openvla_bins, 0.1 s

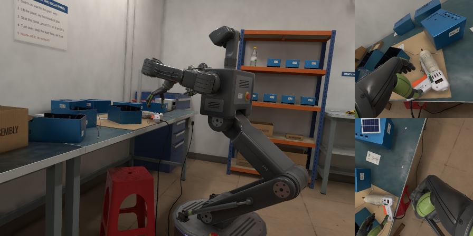R 56 -175 1885, -66 59 -47, 15 71 68, 0, tips 21 44 80, 18 48 124, 6 43 75, -10 40 66, -22 39 60. L -138 -77 1724, -7 97 22, 100 7 5, 65, tips 15 -9 125, 21 -88 126, 4 -91 125, -13 -93 122, -28 -94 108. Base. Camera 965, 7 -99 -12

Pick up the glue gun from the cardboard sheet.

128 128 128 128 128 128 0 128 128 128 128 128 128 128 128 128 128 128 128 128 128 128 128 128 128 128 128 128 177 128 141 127 129 122 127 128 125 128 128 128 128 128 128 128 128 128 128
